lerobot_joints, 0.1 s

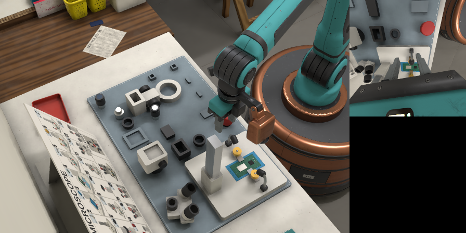R joints -16 3 102 -1 73 -85, 664 168 132, 4 0 -100, -98 -19 -4, 43. Camera 1164 743 1183, -30 -51 -80, -85 53 -2
{"j1.pos": -15.8, "j2.pos": 2.7, "j3.pos": 101.8, "j4.pos": -0.7, "j5.pos": 73.2, "j6.pos": -85.1, "grip.pos": 39}

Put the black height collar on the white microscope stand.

{"j1.pos": -15.0, "j2.pos": 3.0, "j3.pos": 101.7, "j4.pos": -1.2, "j5.pos": 70.8, "j6.pos": -96.8, "grip.pos": 42}
